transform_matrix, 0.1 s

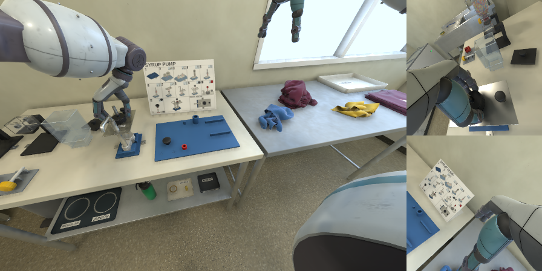R 601 -621 411, 0 0 -100, 100 0 0, 119, tips 21 -14 152, 30 130 154, 6 130 155. L 822 -1 145, -1 0 -100, -2 -100 0, 47, tips 22 -25 153, 34 -92 155, 9 -93 155. Base. Camera 221 -46 479, 62 -40 -68, -54 -84 0
right matrix: 0.000 1.000 -0.002 0.601 1.000 0.000 0.001 -0.621 0.001 -0.002 -1.000 0.411; gripper: 0.119; thumb: 0.021 -0.014 0.152; index: 0.030 0.130 0.154; middle: 0.006 0.130 0.155
left matrix: 1.000 -0.020 -0.009 0.822 -0.020 -1.000 0.004 -0.001 -0.009 -0.003 -1.000 0.145; gripper: 0.047; thumb: 0.022 -0.025 0.153; index: 0.034 -0.092 0.155; middle: 0.009 -0.093 0.155
base: 0.000 0.000 0.000

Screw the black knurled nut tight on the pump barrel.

right matrix: 0.000 1.000 -0.002 0.601 1.000 0.000 -0.001 -0.620 -0.001 -0.002 -1.000 0.411
left matrix: 0.890 -0.456 -0.004 0.820 -0.456 -0.890 0.004 0.000 -0.005 -0.002 -1.000 0.145; gripper: 0.030; thumb: 0.022 -0.037 0.151; index: 0.033 -0.084 0.154; middle: 0.009 -0.085 0.153
